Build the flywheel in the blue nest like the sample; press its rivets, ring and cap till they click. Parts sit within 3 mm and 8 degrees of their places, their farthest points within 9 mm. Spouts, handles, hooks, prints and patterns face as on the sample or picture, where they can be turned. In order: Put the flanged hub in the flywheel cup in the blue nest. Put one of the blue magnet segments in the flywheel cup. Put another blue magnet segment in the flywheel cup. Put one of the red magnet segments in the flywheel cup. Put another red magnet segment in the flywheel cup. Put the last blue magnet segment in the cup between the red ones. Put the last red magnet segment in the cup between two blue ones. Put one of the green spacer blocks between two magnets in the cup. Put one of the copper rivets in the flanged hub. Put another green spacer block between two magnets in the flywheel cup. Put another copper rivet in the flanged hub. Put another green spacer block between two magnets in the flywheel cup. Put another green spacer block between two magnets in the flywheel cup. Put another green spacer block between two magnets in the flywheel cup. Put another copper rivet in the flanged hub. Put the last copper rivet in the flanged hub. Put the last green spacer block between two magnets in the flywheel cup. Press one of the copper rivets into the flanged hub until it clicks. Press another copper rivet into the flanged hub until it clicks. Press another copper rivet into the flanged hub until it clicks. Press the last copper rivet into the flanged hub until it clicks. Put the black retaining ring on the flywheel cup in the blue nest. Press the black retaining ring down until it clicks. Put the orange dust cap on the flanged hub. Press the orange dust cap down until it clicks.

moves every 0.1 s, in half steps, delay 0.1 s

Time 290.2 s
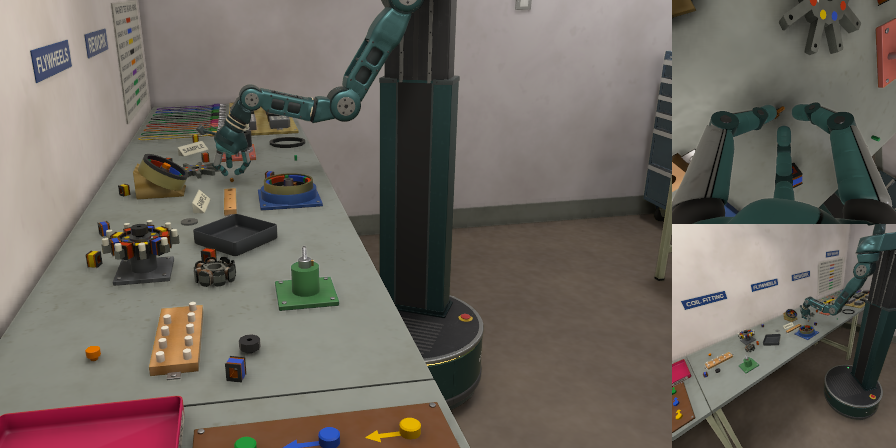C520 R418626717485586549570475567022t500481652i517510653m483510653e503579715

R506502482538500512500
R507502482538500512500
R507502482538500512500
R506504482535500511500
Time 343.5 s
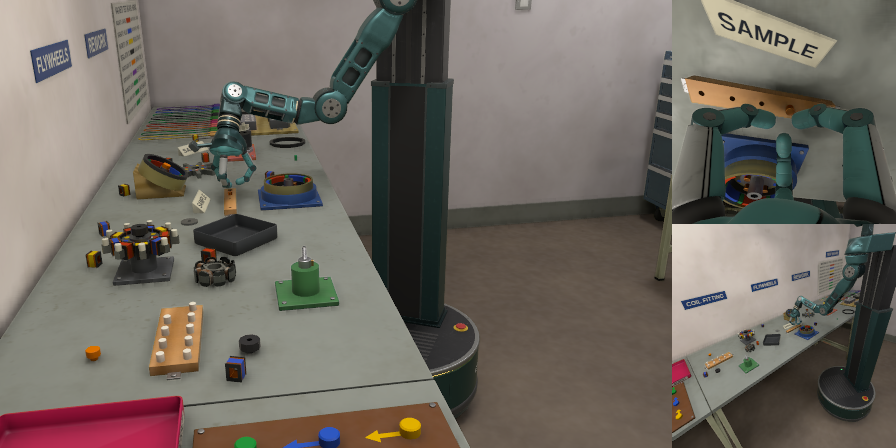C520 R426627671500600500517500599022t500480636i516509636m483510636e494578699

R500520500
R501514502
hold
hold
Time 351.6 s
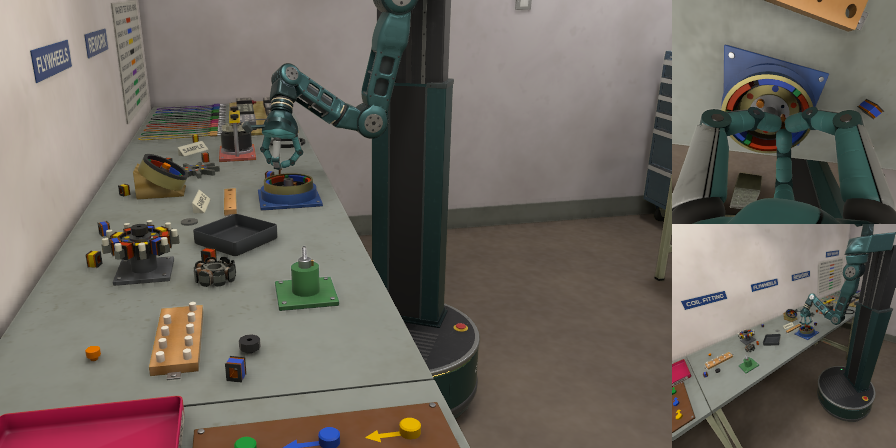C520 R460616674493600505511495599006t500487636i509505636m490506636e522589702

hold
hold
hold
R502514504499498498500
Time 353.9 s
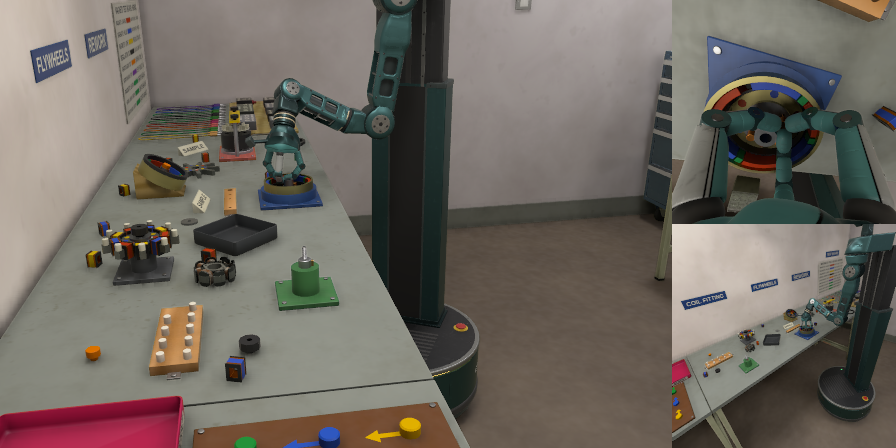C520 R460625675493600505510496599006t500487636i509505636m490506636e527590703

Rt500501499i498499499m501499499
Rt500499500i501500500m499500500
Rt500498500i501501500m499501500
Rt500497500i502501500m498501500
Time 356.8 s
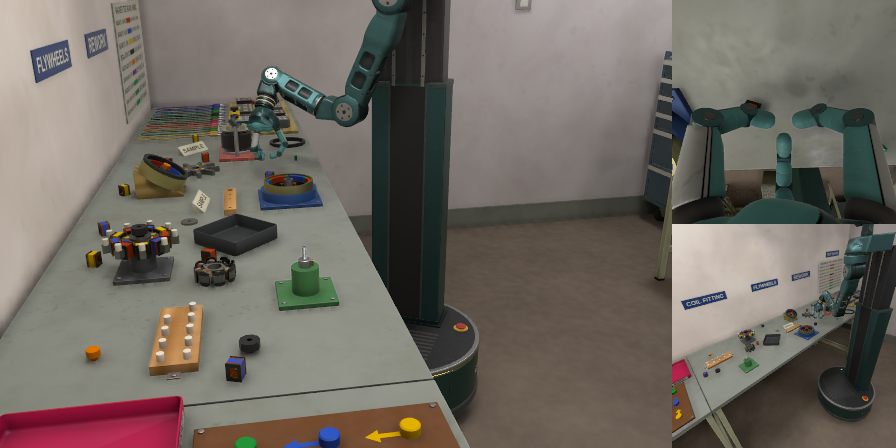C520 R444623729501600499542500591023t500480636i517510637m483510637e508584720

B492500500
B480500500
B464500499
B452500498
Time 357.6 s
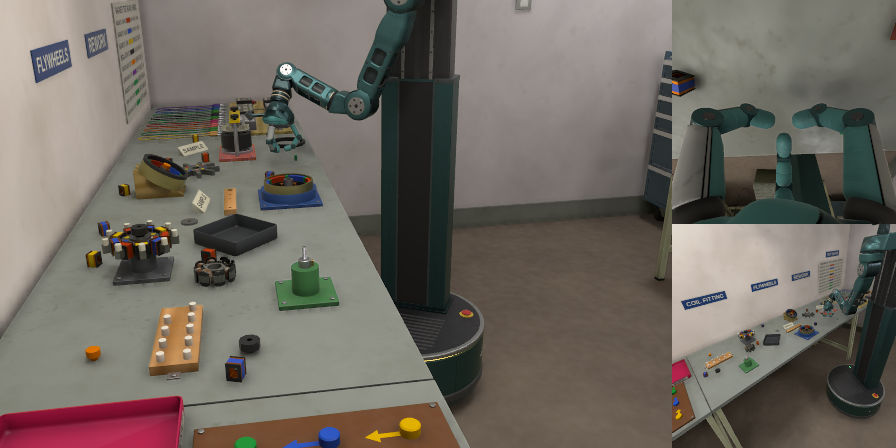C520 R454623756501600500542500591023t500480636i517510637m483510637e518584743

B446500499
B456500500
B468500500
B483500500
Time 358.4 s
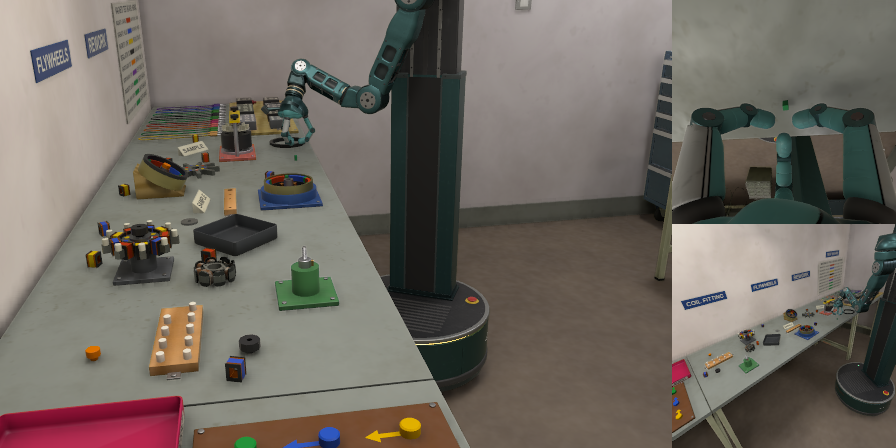C520 R462623778501600500542500591023t500480636i517510637m483510637e527584769

hold
hold
hold
hold
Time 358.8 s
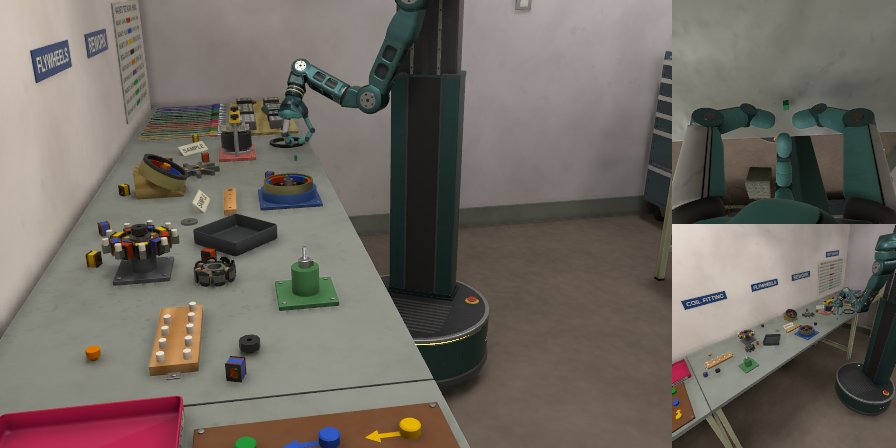C520 R462623778501600499542500591023t500480636i517510637m483510637e527584769

R500506500500492500500
R502512504500484500500
R502514506501482502500
R502514504501482502500
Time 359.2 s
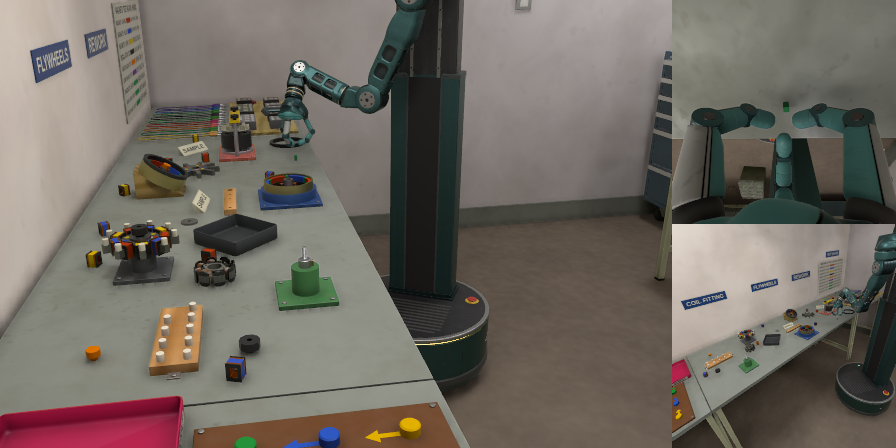C520 R462624778500600500535500594023t500480636i517510637m483510637e527584769

hold
hold
hold
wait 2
R501518502502496499500
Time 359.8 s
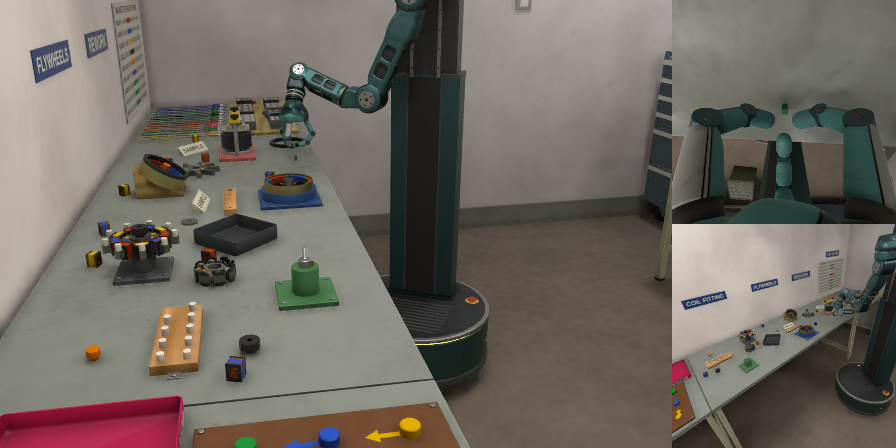C520 R463626779500600500529500596023t500480636i517510637m483510637e526584769

R502536504502494499500
R502542504
R501534502
R500524500
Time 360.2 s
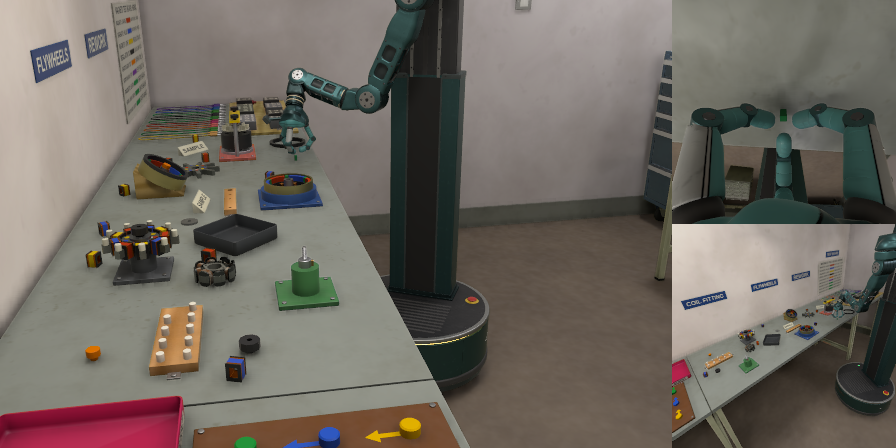C520 R463631779500600501527499596023t500480636i517510637m483510637e527584769

R500516500
R500508500
hold
R500500500
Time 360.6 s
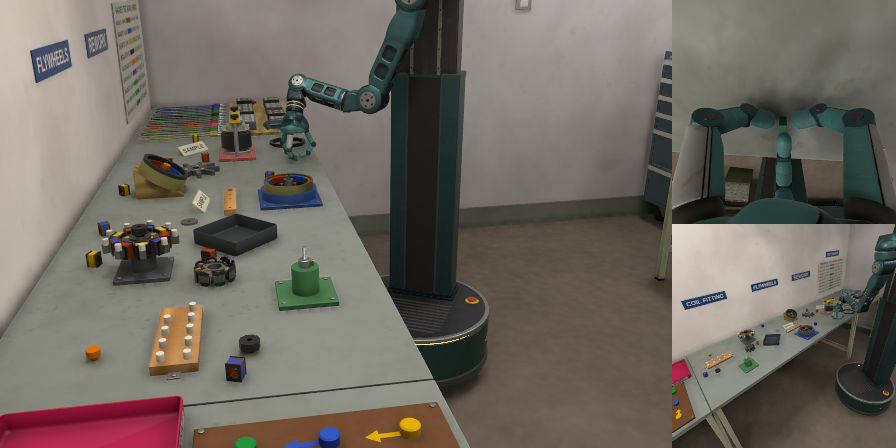C520 R463635779500600501527499596023t500480636i517510637m483510637e527584769

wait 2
Rt500505500i495497500m504497500
R499500498
Rt500505500m505497500
Rt500504500i495497500m505497500
Rt500504500
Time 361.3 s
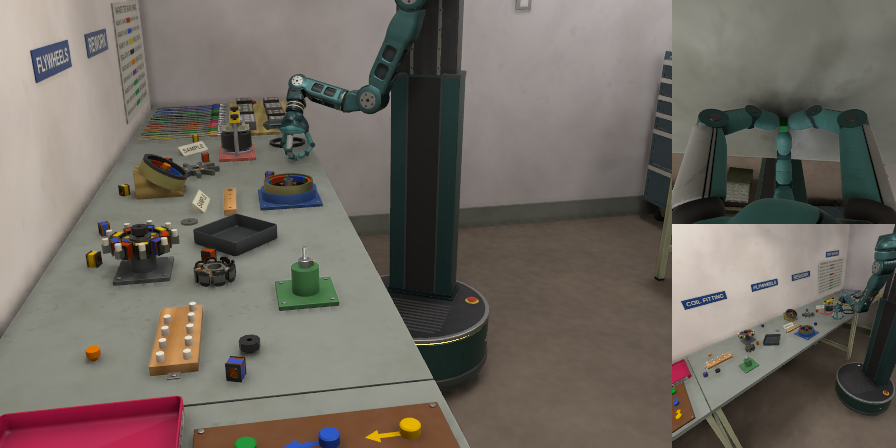C520 R463635779500600501527499596013t500485636i513507637m487507637e527584769

Rt500499500i499499499m501499499
Rt500502497i495497495m505497495
Rt500506494i490494491m510494491
R502496499t500510493i488493490m512493490
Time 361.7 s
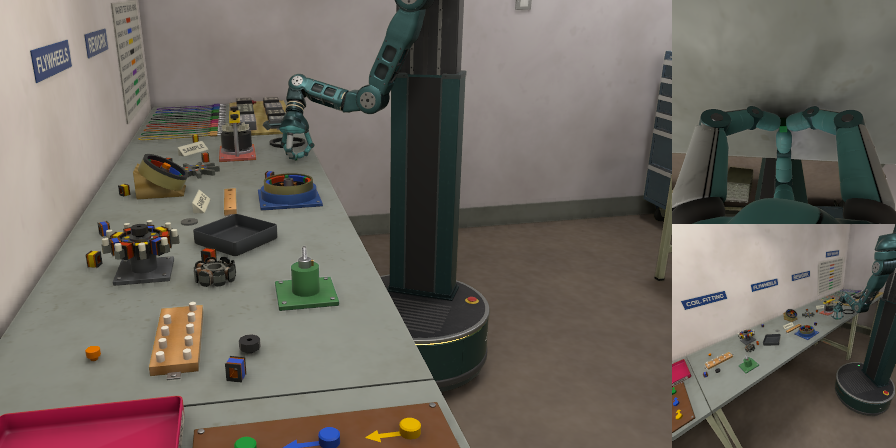C520 R463635779500600501527499596008t500486636i510506636m490506636e527584769

R501478497t500509495m511494492
R498456490500498500500
R492440466498496501500t500508495
R487440438498492501500
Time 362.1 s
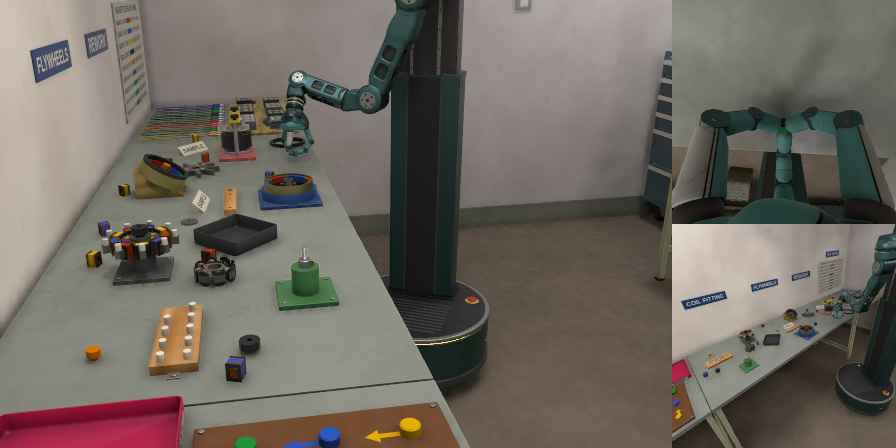C520 R463631778500600501526499596006t500487635i509505635m491505635e527584769

R483458414498490501500
R482478397498488501500
R484490390496488502500
R484492390497488503500
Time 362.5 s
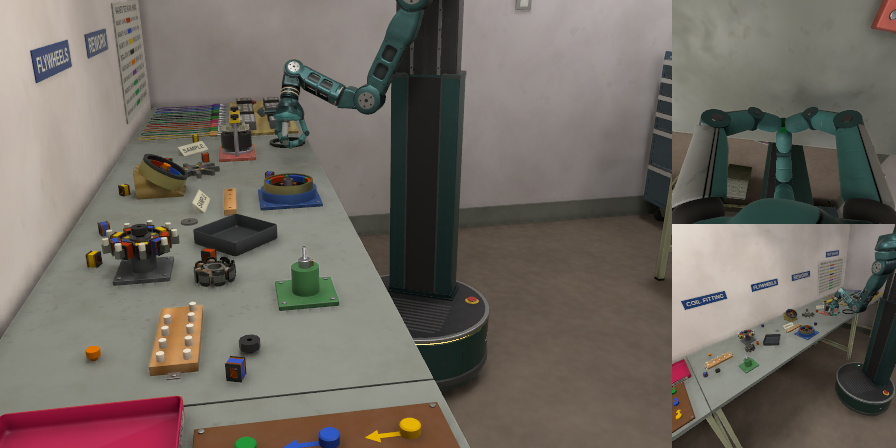C520 R459622762499600500520500598006t500487635i509505635m491505635e524584764

R484490390497488503500
R486490389497488503500
R488490390497488503500
R489490392497488503500
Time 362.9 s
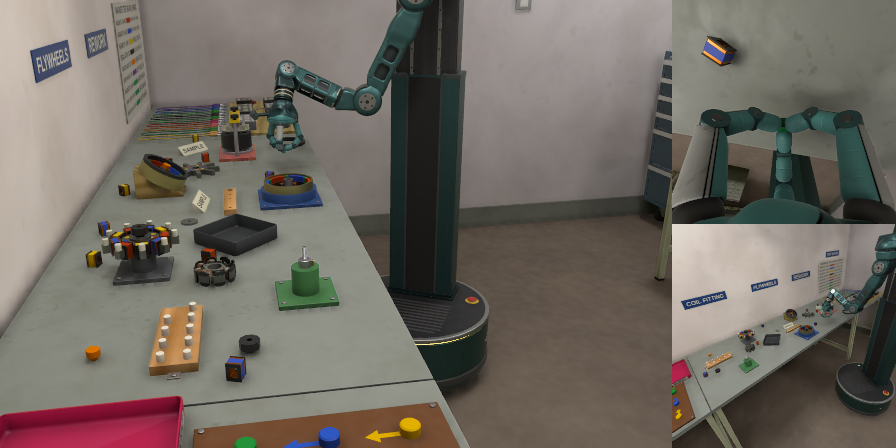C520 R456620739497600498511502599006t500487635i509505635m491505635e522583756

R491490391496488502500
R492492388496488502500
R494490388497488503500
R496490389499490503500
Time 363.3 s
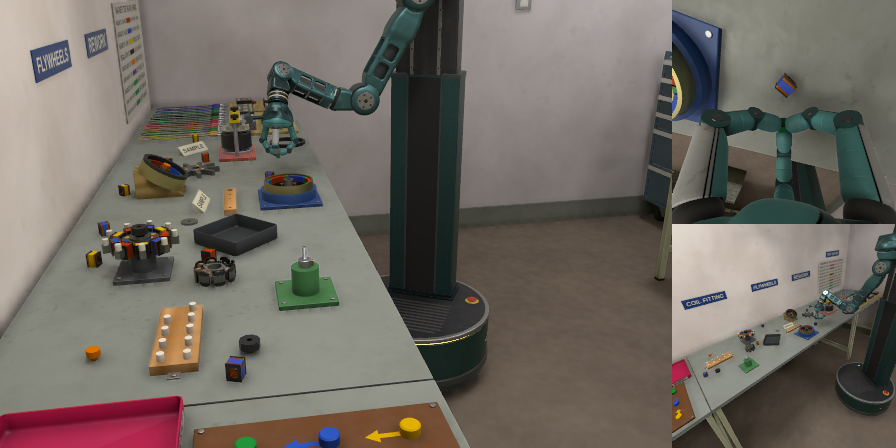C520 R454618716496600497503503600006t500487635i509505635m491505635e518581748

R497492390497490503500
R499496390497488503500
R502498391497488503500
R503498388497488503500t500508494i489493492m510493492
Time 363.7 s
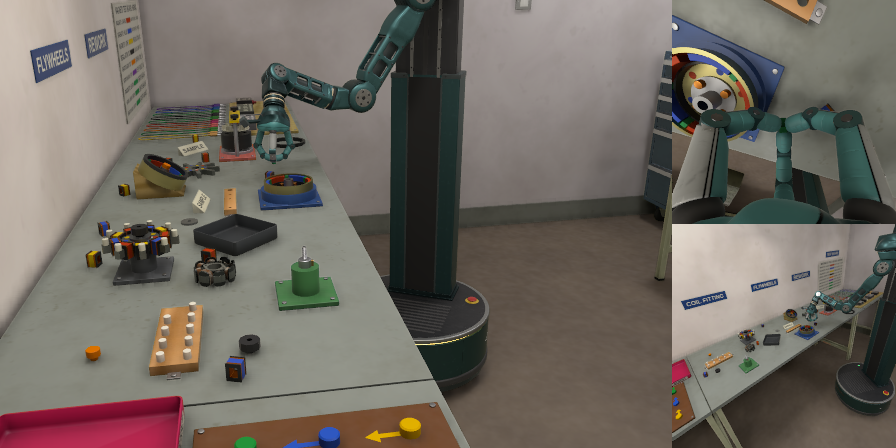C520 R453616693495600495495504600006t500487635i509505635m491505635e514577737

R505500389497488503500
R507502393497488503500i489493491m510493492
R507508414499492503500
R506512441499494503500i489492491m510493492
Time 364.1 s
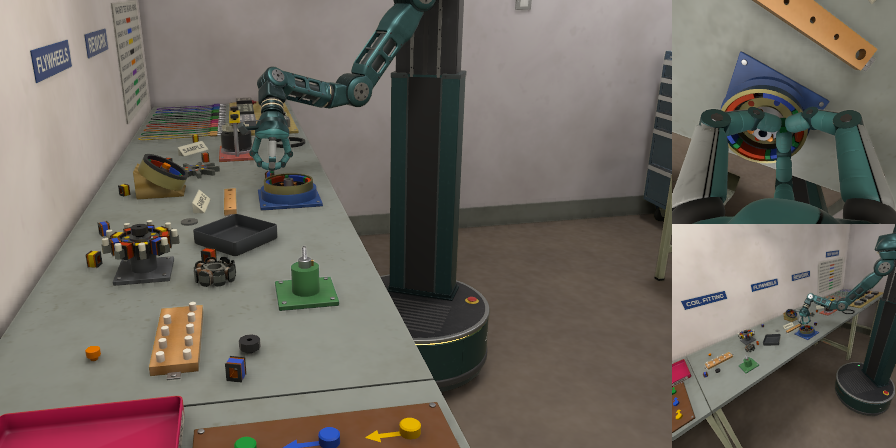C520 R454617670493600494486505599006t500487635i509505636m491505635e511570726

R504510472i489492491m510493492
Ri489492491m510493492
Ri490492491m510493492
Ri490492491m510493492
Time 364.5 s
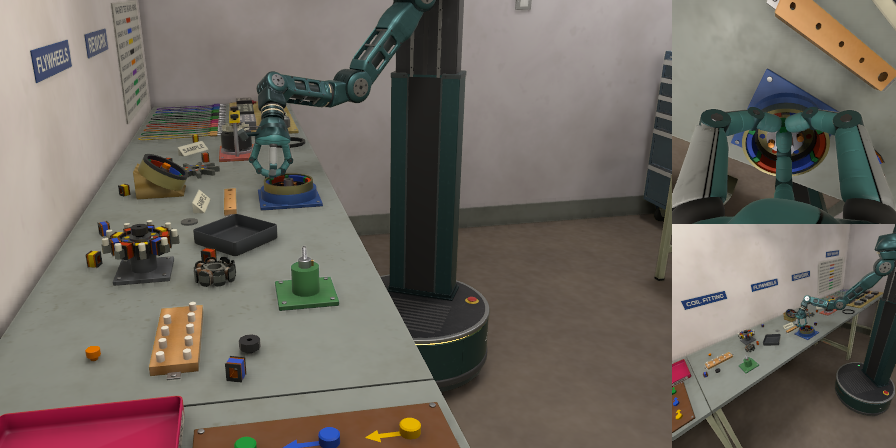C520 R455618662492599494483505598006t500487635i509505636m491505635e510567721

Ri490492491m510493492
Ri490492491m510493492
Ri490492491m510493492
Ri490492491m510493492
R498502501i490492491m510493492
R497510503i490492491m510493492
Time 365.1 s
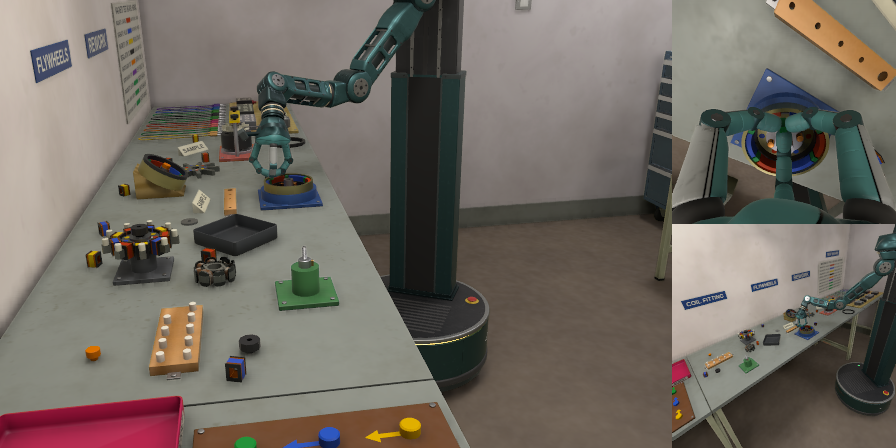C520 R455618662492599493483505598006t500487635i509505636m491505635e510568721

R498520505500498500500i490492491m510493492
R500520504i490492491m510493492
R499514503i490492491m510493492
R498510501i490492491m510493492
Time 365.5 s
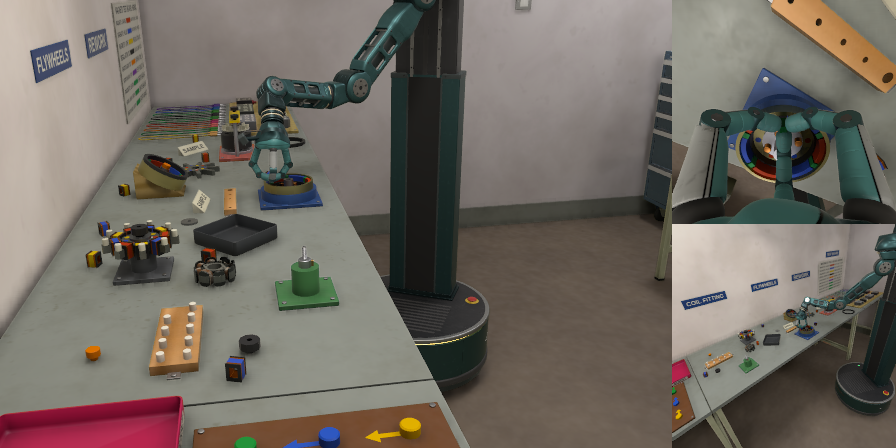C520 R454622663492599493482505598006t500487635i509505636m491505635e510568722

R499508498i490492491m510493492
R499506498i490492491m510493492
R499504498i490492491m510493492
Ri490491491m510493492
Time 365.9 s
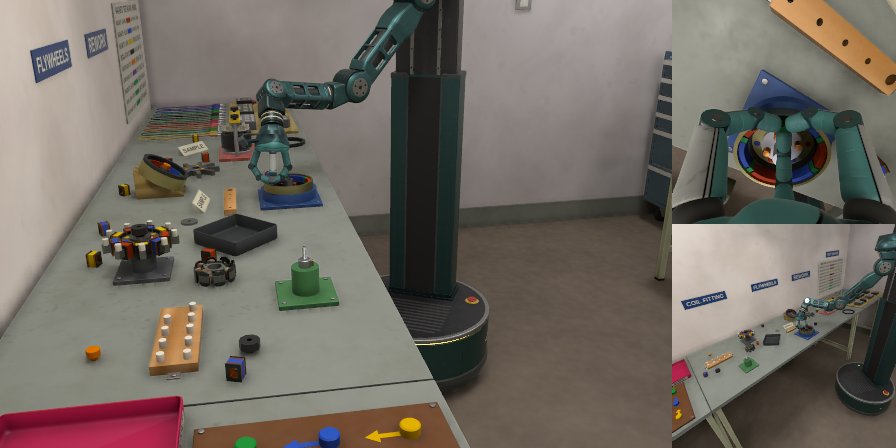C520 R454623663492599493482505598006t500487635i509505636m491505635e509567722

Ri490491491m510493492
Ri490491491m510492492
Ri490491491m510492492
Rt500507495i492493493m507494494
Rt500502499i497498498m503498498
Rt500499500i501500500m499500500
Rt500499500m499501500
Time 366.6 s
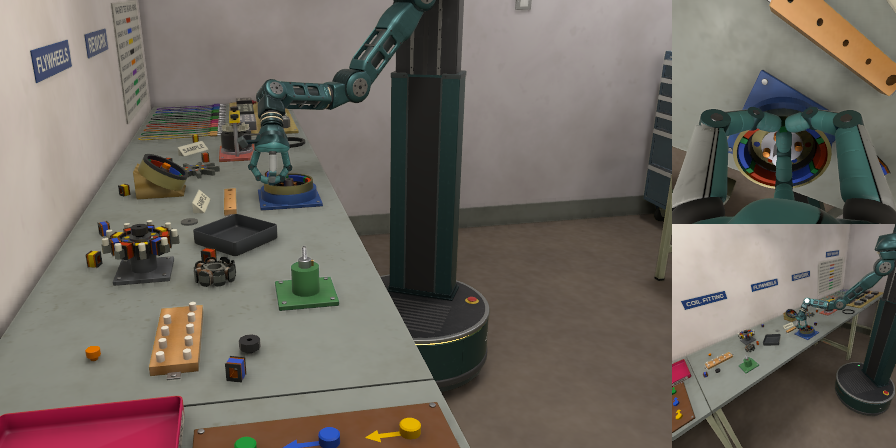C520 R454623663492599493482505598006t500487635i509505636m491505636e509567722

Rt500498500i502501500m498501500
Rt500498500i502501500m498501500
Rt500494500i507504500m494504500
hold
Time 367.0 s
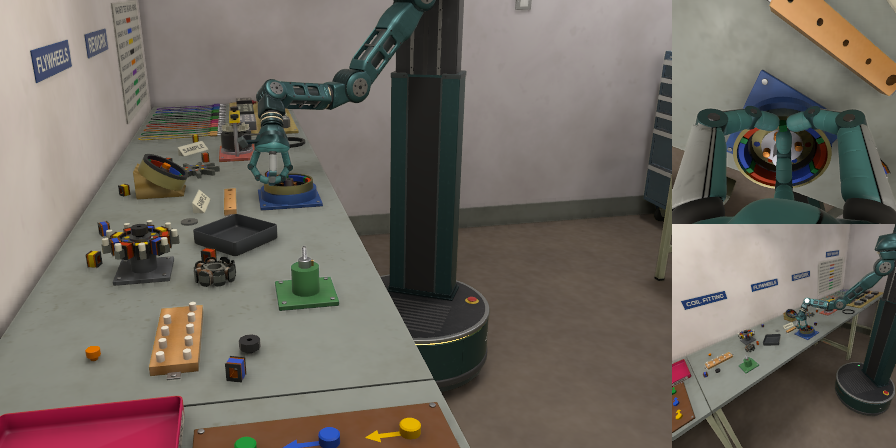C520 R454623663492599493482505598012t500484636i512507636m489507636e509567722

Rt500497500
R500500500t500500501m496502501
Rt500500501
R500496500m496502502
R502492499
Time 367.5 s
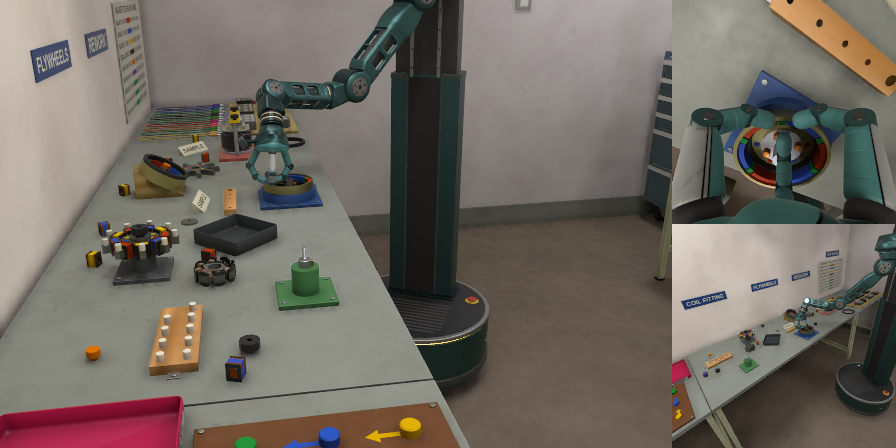C520 R454623663492599493482505598022t500480636i517510636m484509635e509567722

Rm497502502
Rm499500500
Rm501499500
Rm501499499
R500498500
R500486500
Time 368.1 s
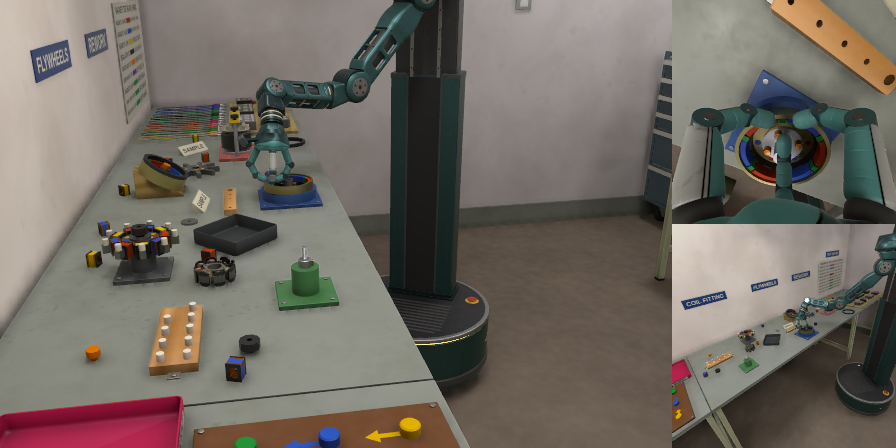C520 R454622663492599493482505598024t500480637i517510636m482510637e509567722

R500474500
R498468501
R500470500
R500482500
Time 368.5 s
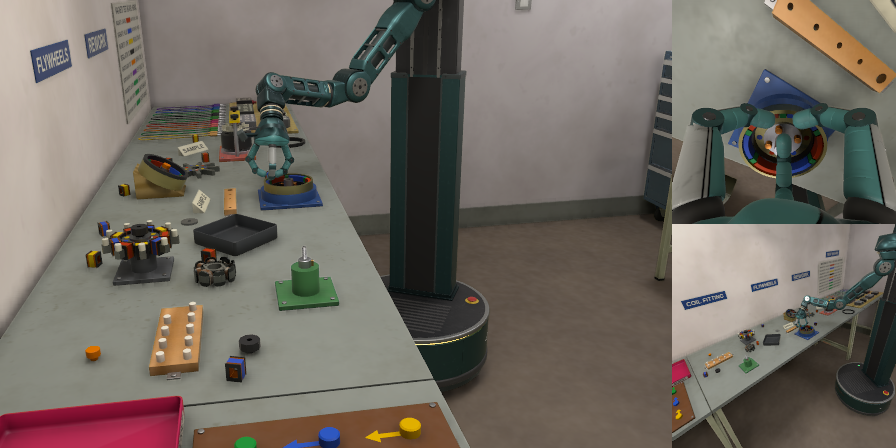C520 R454618663492599493482505598024t500480637i517510636m482510636e509567722

hold
R500500500
hold
Rt500501500i500500501
Rt500509504i498499505m502499505
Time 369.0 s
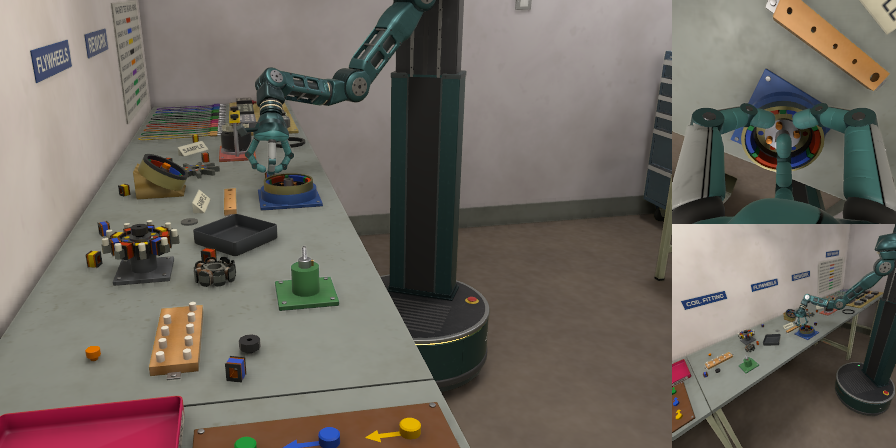C520 R454616663492599493482505598024t500480637i517510636m482510636e509567721

Rt500525508i497498516m503498516
Rt500540504i499500522m501499522
Rt500545493i498499517m502499517
Rt500530491
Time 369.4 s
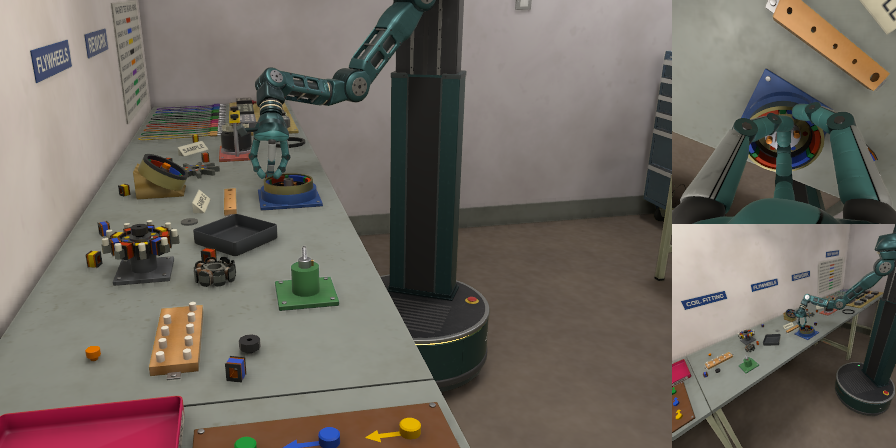C520 R454616663492599493482505598020t500512645i519511657m482511657e509567721

Rt500514493m504498502
Rt500504497i496498500m504498500
Rt500497502i497498497m503498497
Rt500484511i495497486m504497485
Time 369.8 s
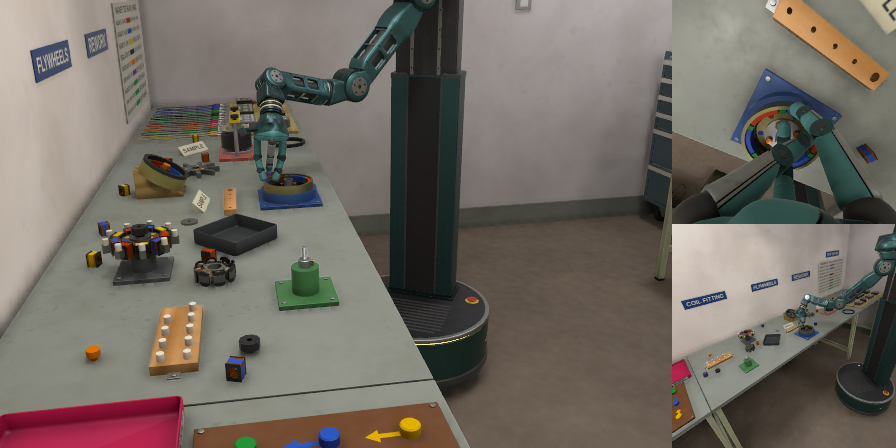C520 R454616663492599493482505598028t500534637i515509661m485509661e509567721

Rt500475514i499499467m501500466
Rt500472512i506503459m497502459
Rt500482507i509505468m492504471
Rt500484508m497502480
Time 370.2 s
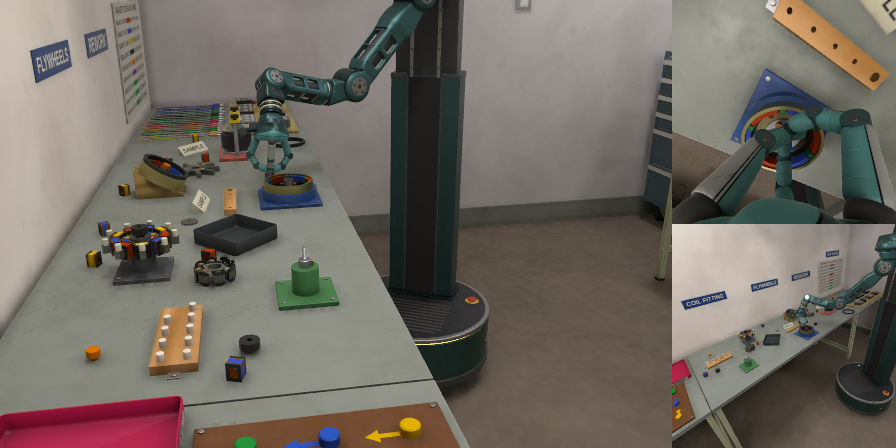C520 R454616663492599493482505598018t500517644i515509627m485509628e509567721

Rt500491504i503502496m496502495
Ri501501498m498501496
R501498502
R510496509502506499500
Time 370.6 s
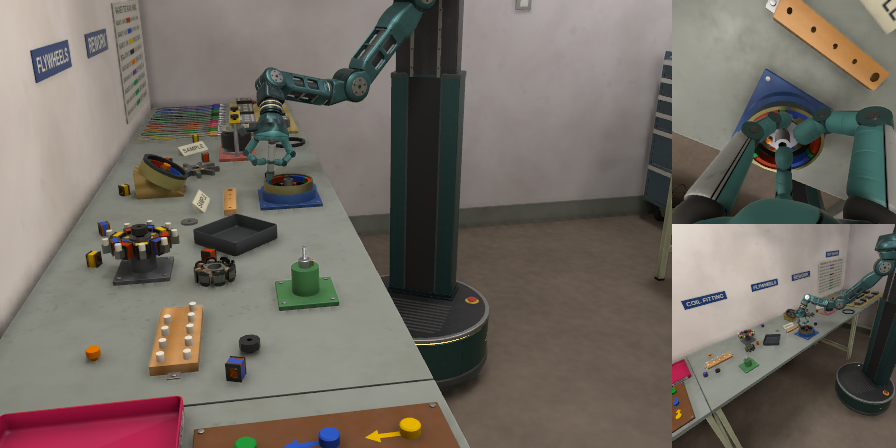C520 R454616663492599493482505598010t500501652i517510614m483510614e509567721

R523492519503512497500t500499500i500500499
R540494529505518491500
R548494536506522489500
R542498532507520491500
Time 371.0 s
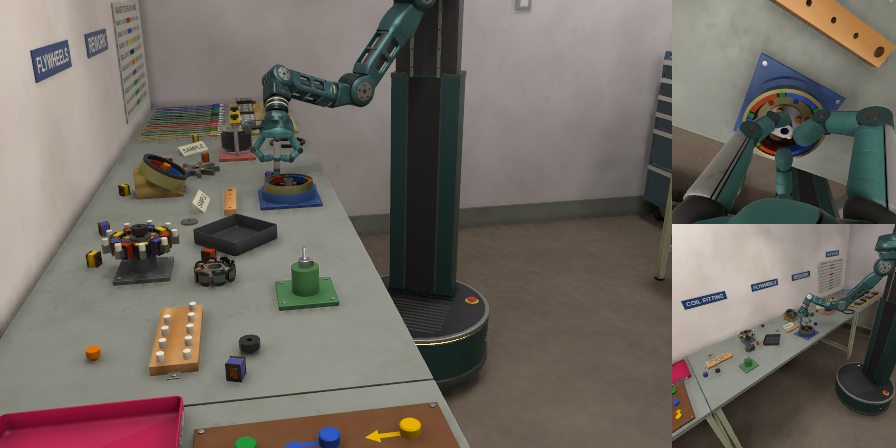C520 R459615667496600496492503600009t500500652i517510613m483510612e512571723

R529498522506514493500
R515500511505508496500
hold
hold
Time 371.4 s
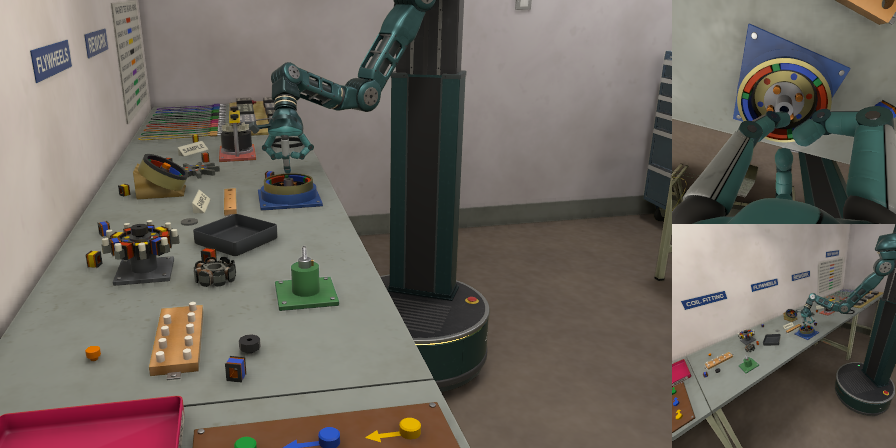C520 R465614671499600500501500600009t500500652i517510613m483510612e517575726

hold
hold
R487504510
R475510517
R471516519
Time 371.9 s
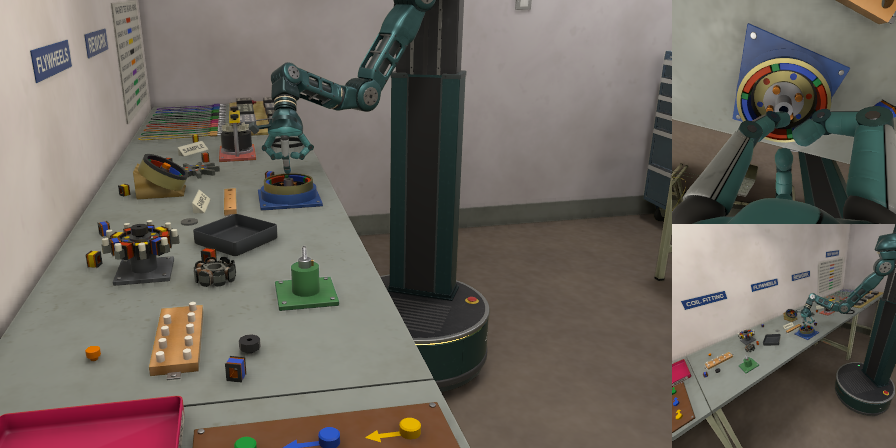C520 R464615672500600500501500600009t500500652i517510613m483510612e517574726

R478520516
R489528509
R496532502
R501530497
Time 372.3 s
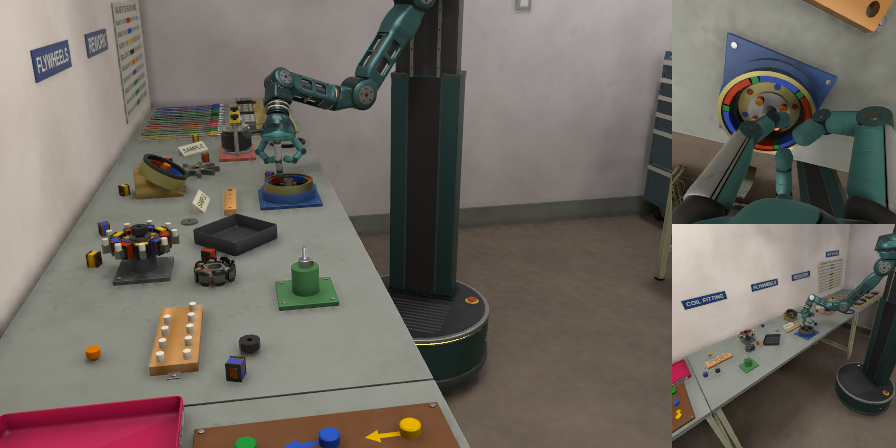C520 R459619675500600500501500600009t500500652i517510613m483510612e515574728

R501524497
R501520497
R502522499
R501526502
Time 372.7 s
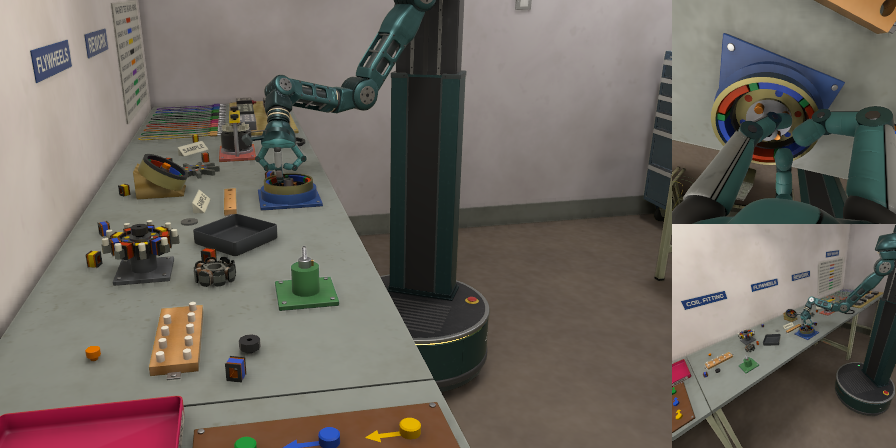C520 R459623674499600500501500600011t500503650i517510613m483510612e515574728

R501528502
hold
R501524508
Rt500492506
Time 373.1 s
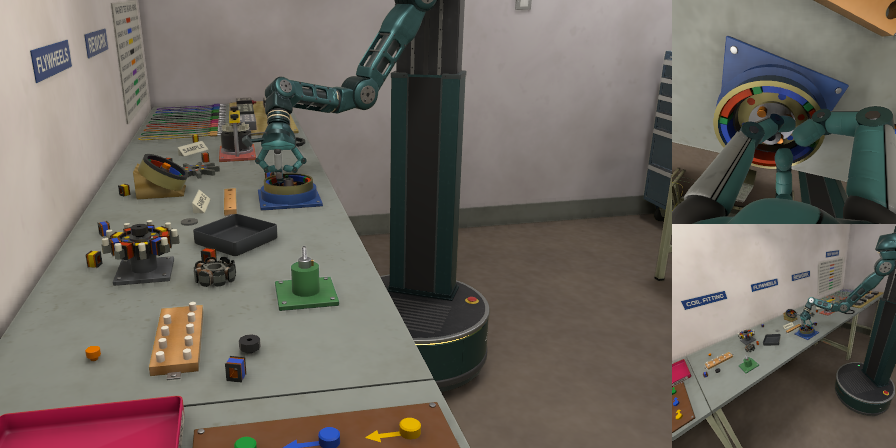C520 R459624673499600499501501600014t500507647i517510613m483510612e515574727

Rt500491507
Rt500489507
R501526508t500488508
R500530506t500486509
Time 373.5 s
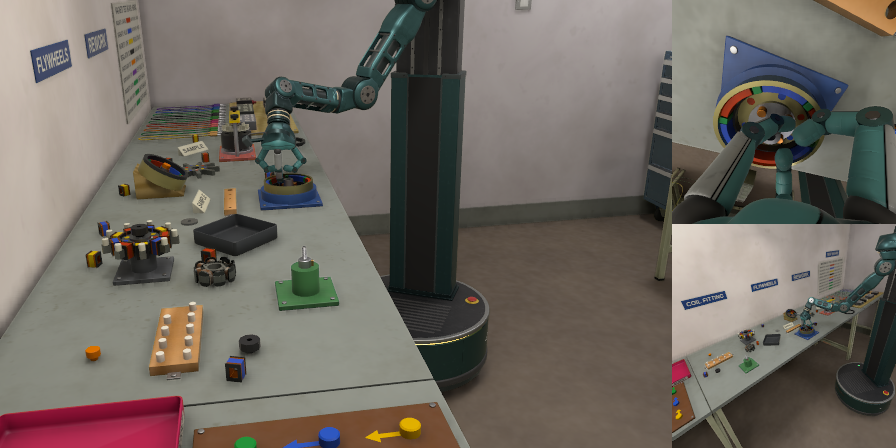C520 R459624673499600499501501600014t500507648i517510613m483510612e515574727

R500532506t500486509
Rt500484510
R501530508t500483510
Rt500481511
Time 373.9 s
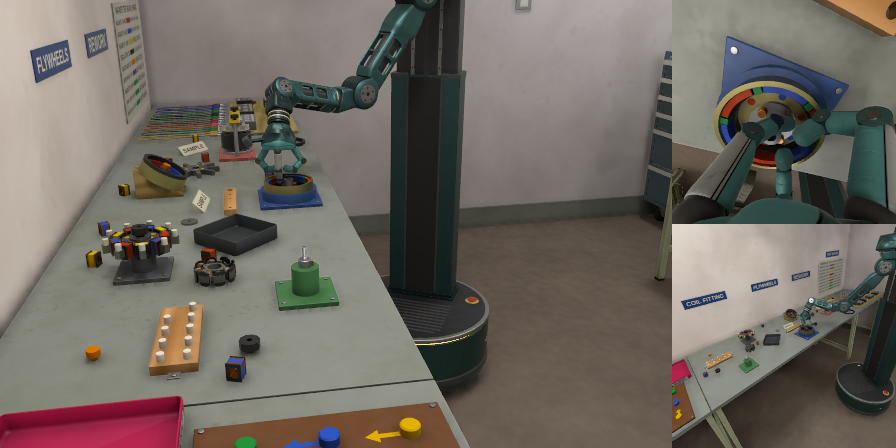C520 R459624673499600499501501600014t500507648i517510613m483510612e514573727

Rt500480511
Rt500478512
R500530506t500477512
R502520510t500476512
R500506511t500475512
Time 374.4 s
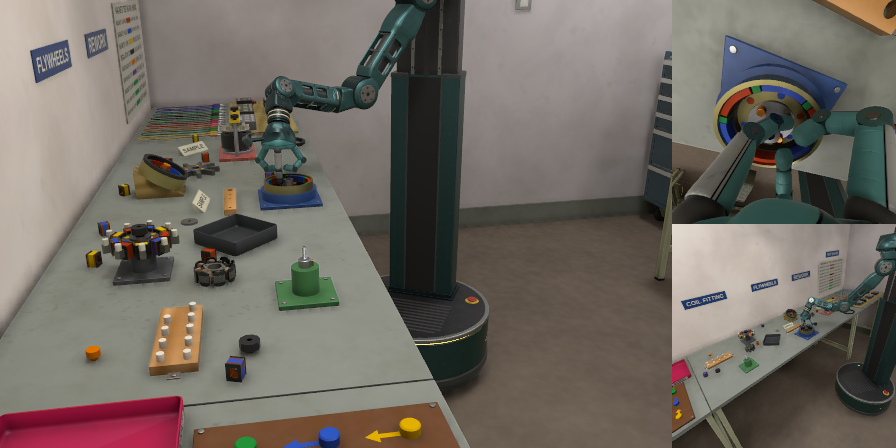C520 R459623674499600499501501600013t500505650i517510613m483510612e514573727

R498494505501498497500t500475511
R496484495t500477509
R493482477500494500500t500480507
R494484466500488500500t500508497
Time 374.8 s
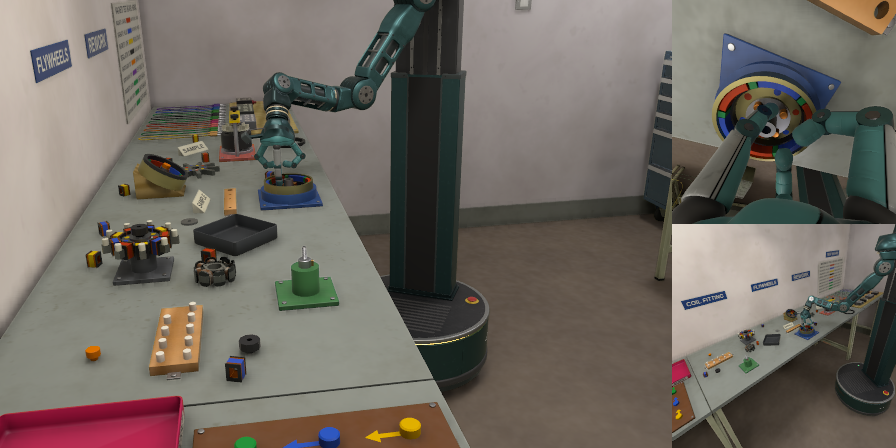C520 R459621674500600500500500600022t500480661i517510613m483510612e514574727

R505494461500486500500t500517494
R514506466500488500500t500517493
R517512478498492501500
R511514489498494501500t500506496
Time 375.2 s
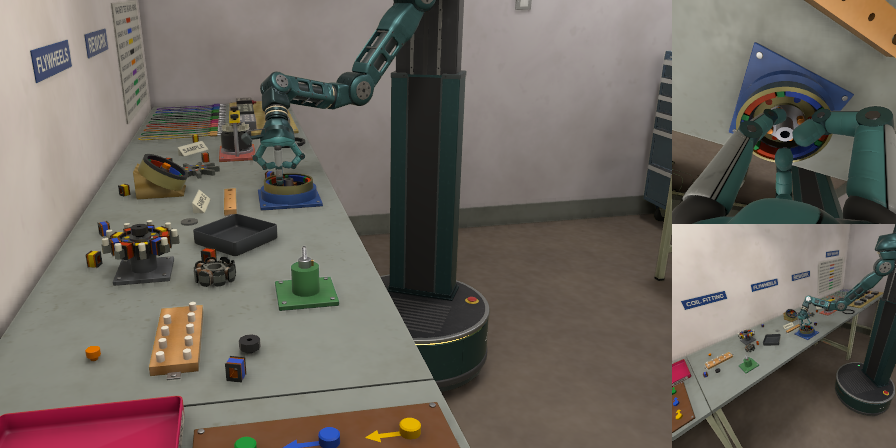C520 R460620667500600500491500600012t500496655i517510613m483510612e512570723

R506518498
R501520497
R501522497
R502528499
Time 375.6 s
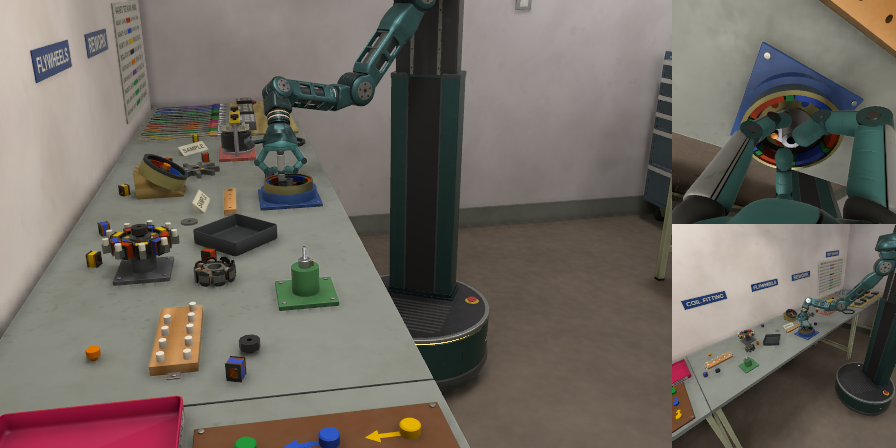C520 R461623665499600499489501599011t500502651i517510613m483510612e512570722

R501532502
R500534504
Rt500493505
R499530509t500491507
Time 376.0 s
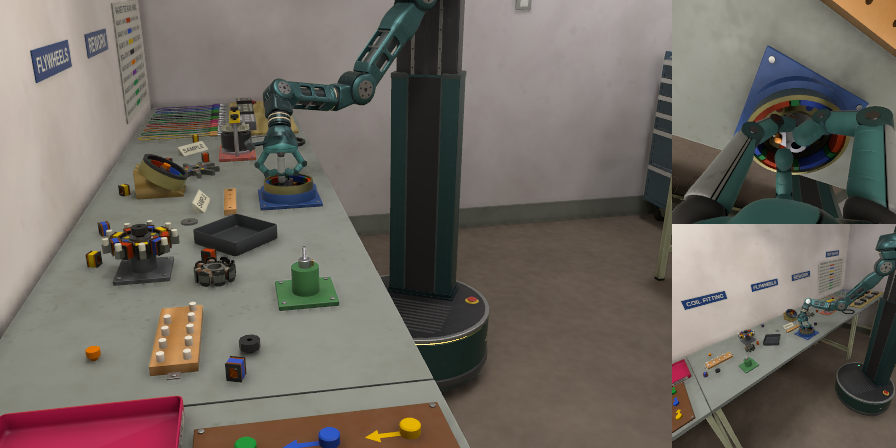C520 R461624664499600498489502599014t500507647i517510613m483510612e512569721

Rt500489508
Rt500488508
R498526512t500486509
R500516515t500485509
R498502516t500484510
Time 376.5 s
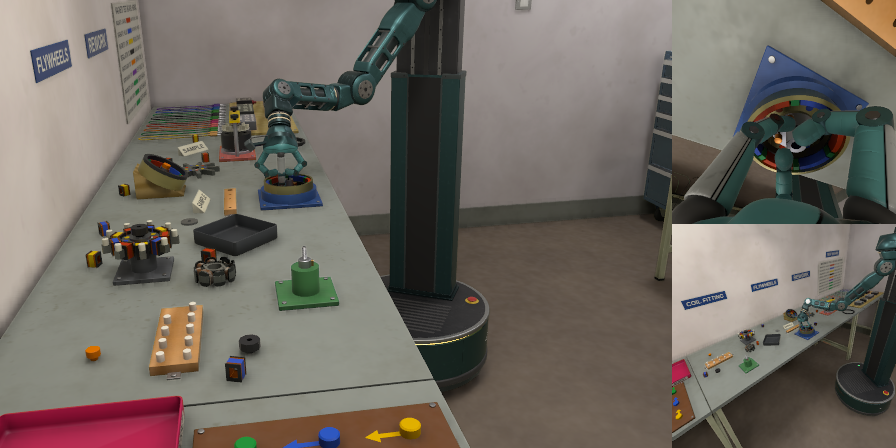C520 R461624664499600499489501599013t500506648i517510613m483510612e512569721

R502490510
R508482499502498499500t500487507
R522480491500492500500
R534482492500488500500t500503498
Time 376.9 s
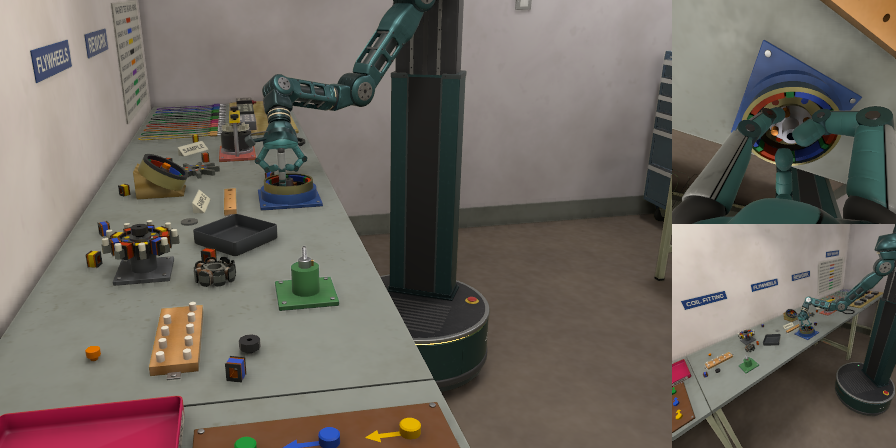C520 R462621665500600500488500599016t500490657i517510613m483510612e513570722

R541494504500488500500t500509495
R537506515500488500500t500509495
R523514519500490500500
R509516511t500503499
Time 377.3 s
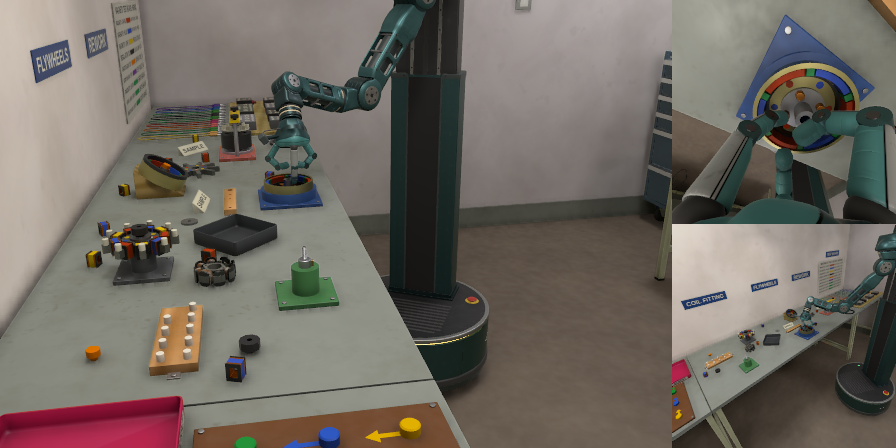C520 R470620666499600499479500598010t500498653i517510613m483510612e517574723

R502520506
R502520499
R501522497
R502528499t500498501
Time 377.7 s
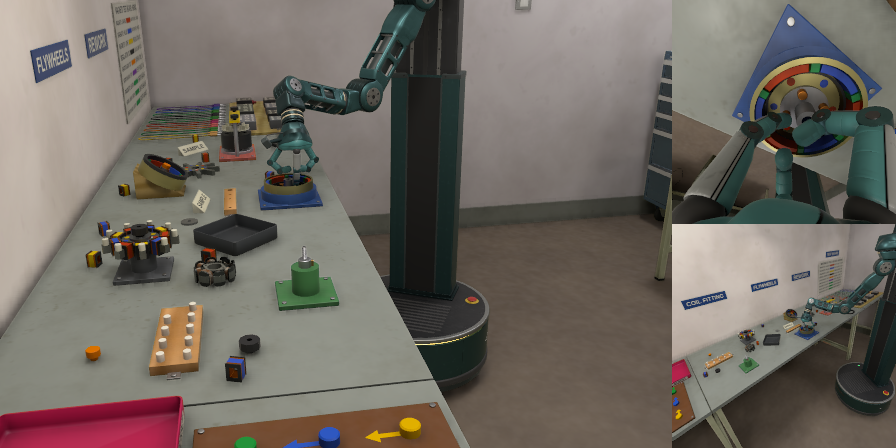C520 R470623667499600499478501598011t500503651i517510613m483510612e518575725

R500532500t500495503
R499534503
R498532505
Rt500489508
